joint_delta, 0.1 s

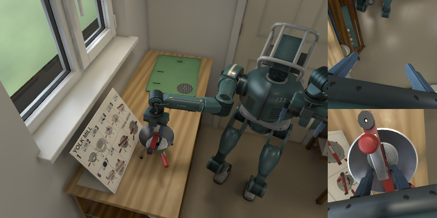R joints 104 -20 87 73 79 100 110, 525 -374 159, 0 -1 -100, -27 96 -1, 44. L joints 160 22 -129 75 -30 106 -141, 386 157 401, 0 0 -100, 0 100 0, 110. Torso joints 260. Base. Camera 1150 95 1054, -60 -41 -69, -57 82 0

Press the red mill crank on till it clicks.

R524500536499472481505500 L500499500497500503499500 T499 B500500500
